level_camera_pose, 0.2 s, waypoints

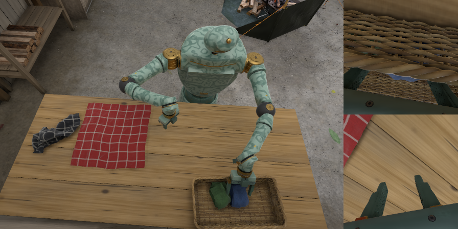R -5 990 478, -1 100 0, 68 1 73, 50. L 354 1060 126, -4 79 -61, 100 1 -6, 100. Base. Camera 1900, 1 88 48, 100 -1 0
R499747369499600500568501573050 L589765281496579439600501494100 B500500500

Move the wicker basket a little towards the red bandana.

L589759282496579439600500494100
